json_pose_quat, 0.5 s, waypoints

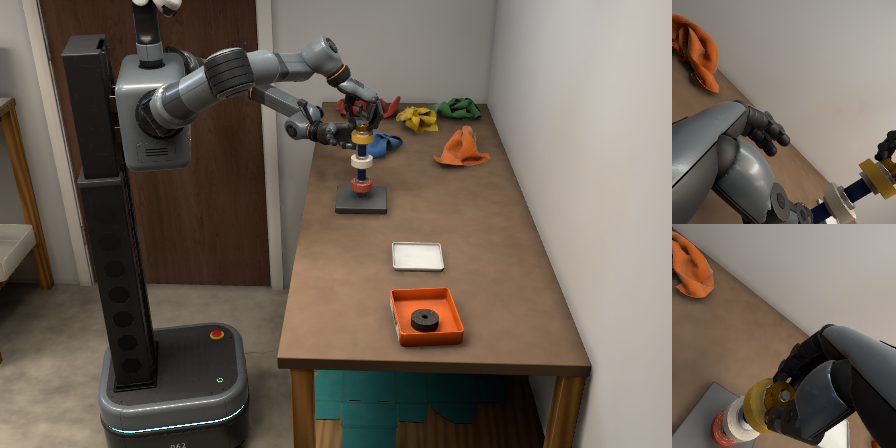R 581 -164 233, 0 1 -100, 97 -23 0, 24, tips 17 26 123, 25 67 125, 6 68 124, -13 42 56. L 574 -12 126, 7 -100 0, -100 -7 0, 68, tips 16 -4 123, 27 -89 125, 6 -89 124, -13 -41 66. Camera 188 -1934 934, 16 86 -48, 98 -18 0
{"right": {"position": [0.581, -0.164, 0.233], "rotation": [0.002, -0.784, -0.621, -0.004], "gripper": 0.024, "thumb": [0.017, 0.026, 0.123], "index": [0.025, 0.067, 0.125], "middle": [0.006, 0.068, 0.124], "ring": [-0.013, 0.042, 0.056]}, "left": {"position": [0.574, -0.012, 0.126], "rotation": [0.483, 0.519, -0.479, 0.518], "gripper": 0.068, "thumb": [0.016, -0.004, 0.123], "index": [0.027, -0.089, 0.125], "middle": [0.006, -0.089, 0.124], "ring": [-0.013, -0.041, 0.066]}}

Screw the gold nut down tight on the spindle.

{"right": {"position": [0.581, -0.165, 0.231], "rotation": [0.002, -0.987, -0.162, -0.002], "gripper": 0.010, "thumb": [0.019, 0.045, 0.118], "index": [0.024, 0.056, 0.122], "middle": [0.006, 0.058, 0.121]}, "left": {"gripper": 0.067, "thumb": [0.017, -0.005, 0.123], "index": [0.028, -0.089, 0.124], "ring": [-0.013, -0.041, 0.067]}}
